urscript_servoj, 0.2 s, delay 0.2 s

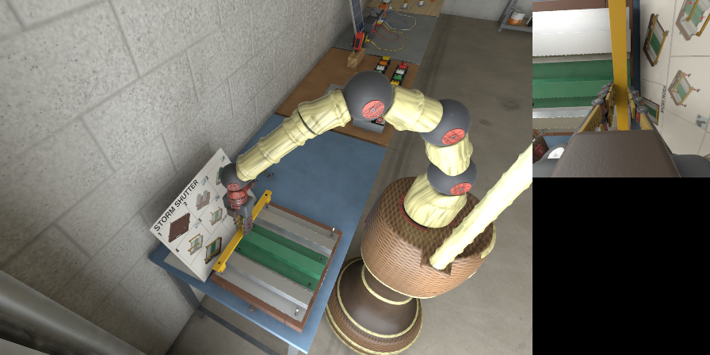R joints -31 29 28 76 0 47 -59, 592 338 938, 0 -1 -100, 100 1 0, 25. Torso joints 259. Base. Camera 226 769 1834, 34 -57 -75, -87 -49 -3
servoj([-0.5423, 0.5075, 0.4902, 1.3256, -0.0057, 0.8168, -1.0317])
rq_move(208)
set_torso([0.259])
set_base([0.000, 0.000, 0.0000])

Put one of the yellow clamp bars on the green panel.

servoj([-0.5429, 0.5149, 0.4940, 1.3234, -0.0072, 0.8085, -1.0301])
rq_move(254)
set_base([0.000, 0.000, 0.0002])
